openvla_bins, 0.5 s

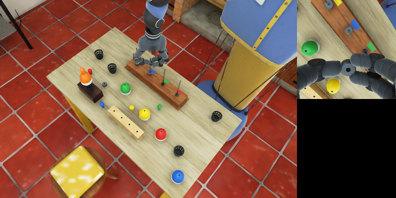R 11 -159 996, -3 47 88, 99 -7 7, 11, tips 0 -18 158, 15 15 160, -15 16 160. Base. Camera 992, 2 -47 -88

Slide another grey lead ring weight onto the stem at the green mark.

173 141 130 127 132 136 0 128 128 128 128 128 128 128 128 128 128 128 128
